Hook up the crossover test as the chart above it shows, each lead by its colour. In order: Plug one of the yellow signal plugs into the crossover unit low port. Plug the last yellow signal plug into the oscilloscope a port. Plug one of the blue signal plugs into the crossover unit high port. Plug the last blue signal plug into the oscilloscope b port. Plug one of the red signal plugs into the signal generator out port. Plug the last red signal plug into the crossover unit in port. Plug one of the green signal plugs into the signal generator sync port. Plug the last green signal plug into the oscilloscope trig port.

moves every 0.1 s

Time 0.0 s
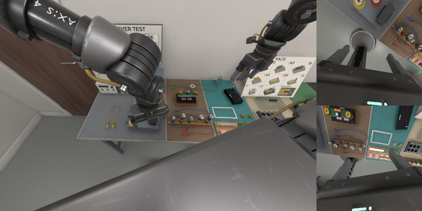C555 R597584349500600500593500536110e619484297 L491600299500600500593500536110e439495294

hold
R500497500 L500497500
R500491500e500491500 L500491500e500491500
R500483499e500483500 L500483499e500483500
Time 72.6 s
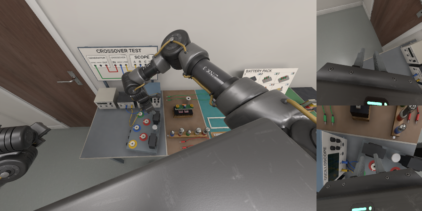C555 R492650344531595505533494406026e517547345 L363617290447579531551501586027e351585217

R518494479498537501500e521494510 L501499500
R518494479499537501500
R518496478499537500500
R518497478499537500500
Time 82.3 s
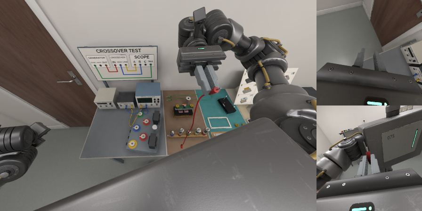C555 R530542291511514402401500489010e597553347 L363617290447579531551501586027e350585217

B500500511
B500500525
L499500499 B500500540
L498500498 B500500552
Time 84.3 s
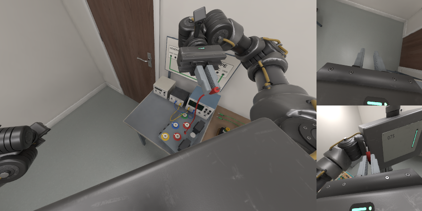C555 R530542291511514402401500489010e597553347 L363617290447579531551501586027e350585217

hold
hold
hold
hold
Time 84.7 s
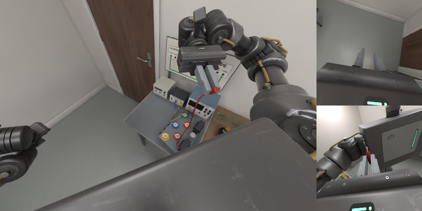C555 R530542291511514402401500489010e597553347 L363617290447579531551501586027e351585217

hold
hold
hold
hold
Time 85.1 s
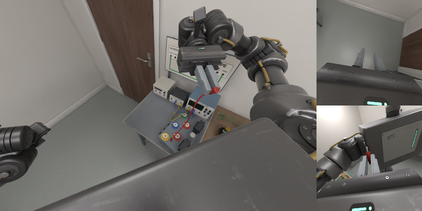C555 R530542291511514402401500489010e597553347 L363617290447579531551501586027e350585217

hold
hold
hold
hold
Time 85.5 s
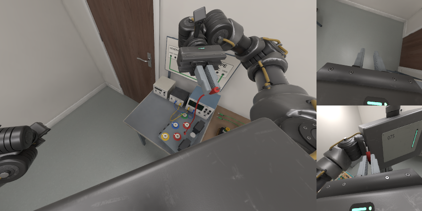C555 R530542291511514402401500489010e597553347 L363617290447579531551501586027e350585217

hold
hold
hold
hold
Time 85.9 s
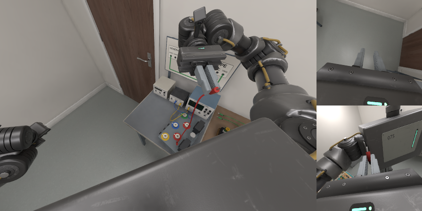C555 R530542291511514402401500489010e597553347 L363617290447579531551501586027e350585217

hold
hold
hold
hold
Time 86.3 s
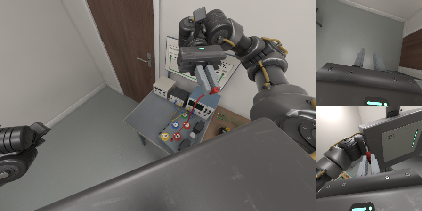C555 R530542291511514402401500489010e597553347 L363617290447579531551501586027e350585217

hold
hold
hold
hold
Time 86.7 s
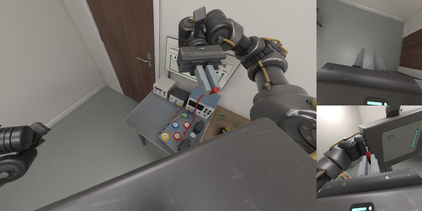C555 R530542291511514402401500489010e597553347 L363617290447579531551501586027e350585217

hold
hold
hold
hold
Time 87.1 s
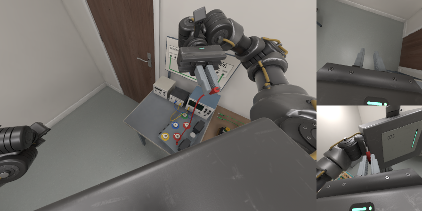C555 R530542291511514402401500489010e597553347 L363617290447579531551501586027e350585217

hold
hold
hold
hold
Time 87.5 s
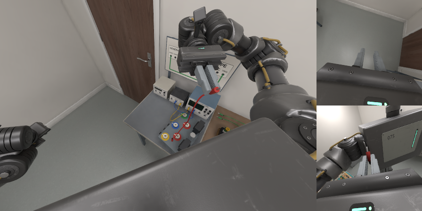C555 R530542291511514402401500489010e597553347 L363617290447579531551501586027e350585217

hold
hold
hold
hold
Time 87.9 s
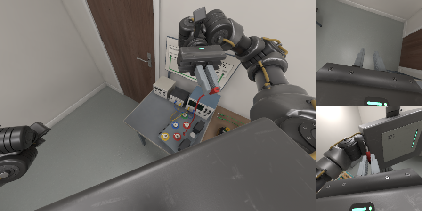C555 R530542291511514402401500489010e597553347 L363617290447579531551501586027e350585217

hold
hold
hold
hold
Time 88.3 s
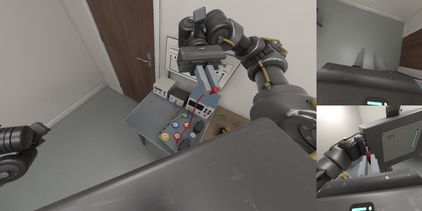C555 R530542291511514402401500489010e597553347 L363617290447579531551501586027e350585217

hold
hold
hold
hold
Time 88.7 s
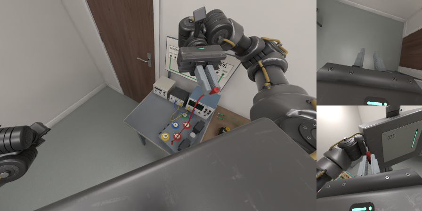C555 R530542291511514402401500489010e597553347 L363617290447579531551501586027e350585217

hold
hold
hold
hold
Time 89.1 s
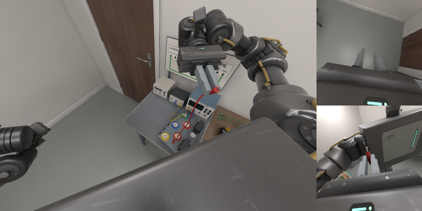C555 R530542291511514402401500489010e597553347 L363617290447579531551501586027e350585217

hold
hold
hold
hold
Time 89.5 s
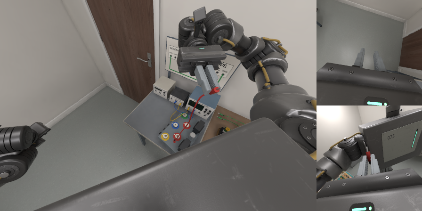C555 R530542291511514402401500489010e597553347 L363617290447579531551501586027e350585217

hold
hold
hold
hold
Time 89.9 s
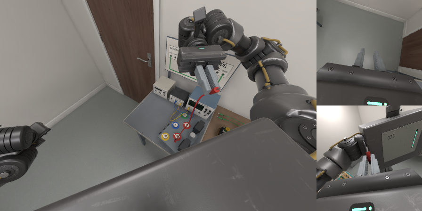C555 R530542291511514402401500489010e597553347 L363617290447579531551501586027e350585217

hold
hold
hold
hold
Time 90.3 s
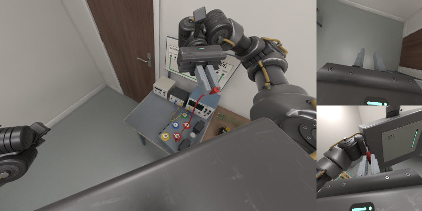C555 R530542291511514402401500489010e597553347 L363617290447579531551501586027e350585217

hold
hold
hold
hold
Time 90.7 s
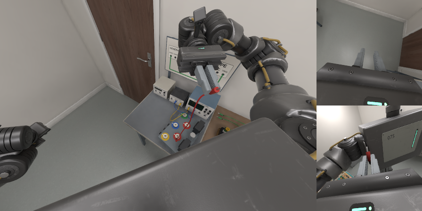C555 R530542291511514402401500489010e597553347 L363617290447579531551501586027e350585217

hold
hold
hold
hold
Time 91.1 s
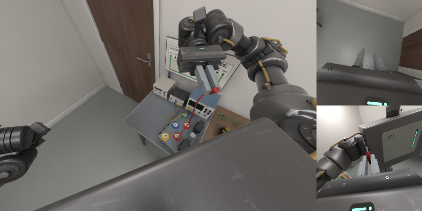C555 R530542291511514402401500489010e597553347 L363617290447579531551501586027e350585217

hold
hold
hold
hold
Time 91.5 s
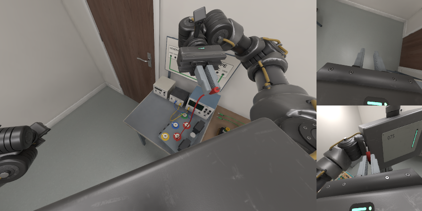C555 R530542291511514402401500489010e597553347 L363617290447579531551501586027e350585217

hold
hold
hold
R495504508505503501500
R489508517510506502500
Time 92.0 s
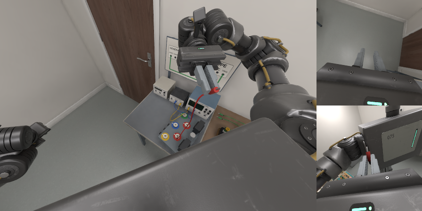C555 R529542292510516402401500490010e597550347 L363617290447579531551501586027e350585217

R484507527516509504500e495425496
R481505532520509506500e487422494
R478503537524508508500
R475503542527506509500
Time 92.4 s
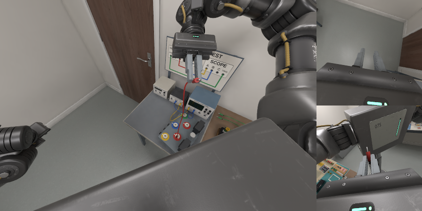C555 R522545305495540409400492502010e593519345 L363617290447579531551501586027e350585217

R475503545529501510500
R475504545529496510500
R476505543529490510500
R478506540529485508500
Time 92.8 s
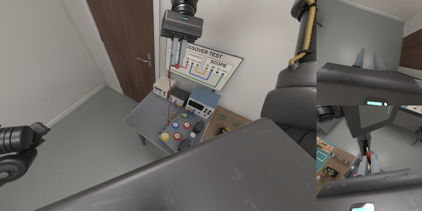C555 R511546324489571430403478492010e577491335 L363617290447579531551501586027e350585217

R481507537528481506500
R482509534527478505500
R484511530526476505500
R486512527524475505500
